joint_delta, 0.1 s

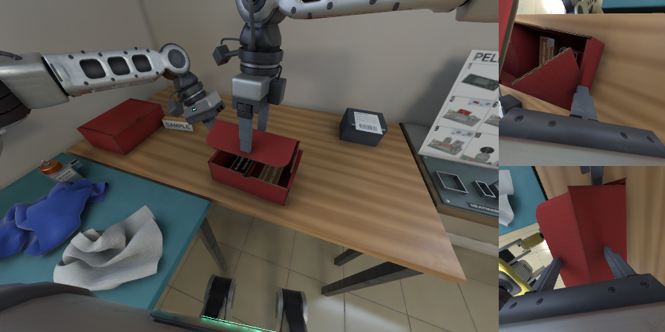R joints 118 4 -105 81 -54 83 -5, 403 46 172, -10 3 -99, 96 -25 -11, 80. L joints 95 45 -99 85 120 -74 21, 482 153 85, -12 -45 -88, 22 85 -47, 0. Torso joints 269. Base. Head 9 48. Camera 118 12 391, 66 10 -74, 16 -99 0

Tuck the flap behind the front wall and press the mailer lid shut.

R496501494519489483512499 L499499499501499502501500 B500500500 E501499
